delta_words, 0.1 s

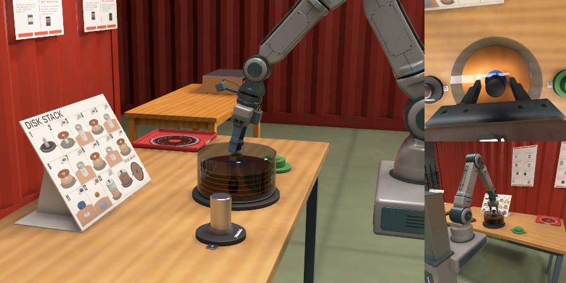R 65 400 1561, -25 96 7, 28 1 96, 64. Base. Camera 547, 0 24 97, 100 0 0

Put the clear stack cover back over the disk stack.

R right 2 up 6 near 1 tipaway 0
